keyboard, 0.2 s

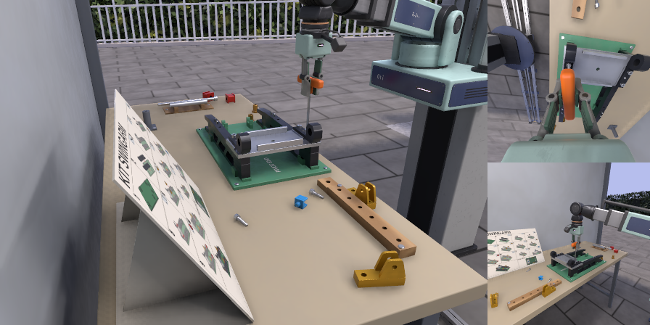R 162 225 905, -1 100 2, -88 0 -47, 16. Base. Camera 1237, -1 43 91, 100 3 0

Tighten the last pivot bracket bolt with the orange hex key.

> a1 e23 x16
